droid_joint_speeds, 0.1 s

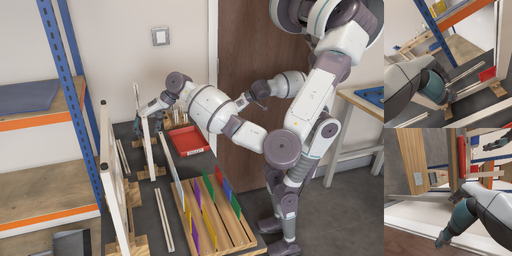R joints -38 6 -5 134 -28 -38 -25, 299 -268 -20, 37 -63 -69, 86 52 -2, 119, tips 21 -14 152, 30 130 154, 6 130 154. L joints 45 30 -46 106 17 -82 58, 712 93 146, 9 -8 -99, -99 -15 -8, 33, tips 30 -31 153, 30 -84 155, 6 -84 154. Torso joints 568. Base. Camera 643 1110 774, -9 -85 -53, -99 13 -4

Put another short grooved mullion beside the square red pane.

[0.00, 0.00, 0.00, 0.00, -0.01, 0.00, 0.00, 0.00, 0.000, 0.000, 0.000, 0.000, 0.000, 0.000, 0.000, 0.000, 0.000, 0.04, -0.33, -0.17, 0.07, -0.25, -0.34, 0.14, 0.73, 0.000, 0.000, 0.000, 0.000, 0.000, 0.000, 0.000, 0.000, 0.000, 0.000, 0.000, 0.000, 0.00]
